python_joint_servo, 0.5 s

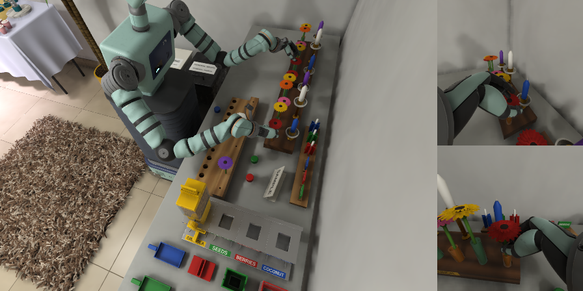R joints 48 33 -25 89 55 -60 84, 656 -107 104, 18 70 -69, 97 -26 0, 0, tips 13 32 105, 18 45 106, 3 43 106. L joints 51 9 3 96 5 -114 135, 660 284 189, 71 -5 -70, -7 -100 0, 29, tips 12 -19 105, 18 -60 106, 3 -60 105. Torso joints 191. Base. Camera 693 -711 898, -25 49 -84, 94 35 -7
right.servo_j([0.838, 0.578, -0.437, 1.555, 0.952, -1.049, 1.474])
right.gripper.move(0.000)
right.move_thumb(0.013, 0.032, 0.105)
right.move_index(0.018, 0.045, 0.106)
right.move_middle(0.003, 0.043, 0.106)
left.servo_j([0.883, 0.153, 0.056, 1.677, 0.093, -1.993, 2.349])
left.gripper.move(0.029)
left.move_thumb(0.012, -0.019, 0.105)
left.move_index(0.018, -0.060, 0.106)
left.move_middle(0.003, -0.060, 0.105)
torso.move(0.191)
base.move(0.000, 0.000, 0.000)

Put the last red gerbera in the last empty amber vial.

right.servo_j([0.901, 0.614, -0.418, 1.612, 1.018, -1.169, 1.559])
right.move_thumb(0.013, 0.038, 0.103)
right.move_index(0.017, 0.042, 0.104)
right.move_middle(0.004, 0.041, 0.105)
left.move_thumb(0.013, -0.019, 0.105)
